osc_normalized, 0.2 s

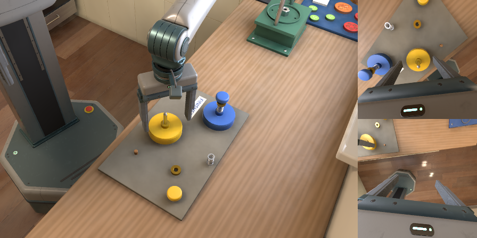R 496 -250 1172, 0 0 -100, 0 -100 0, 128. L 622 106 927, 0 0 -100, -38 -92 0, 106. Camera 1029 -265 1624, -44 44 -78, 68 73 4

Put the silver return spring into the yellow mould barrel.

[-0.002, 0.000, 0.001, 0.000, 0.000, 0.000, -1.00, 0.215, 0.034, 0.071, 0.000, -0.002, 0.069, -0.60]
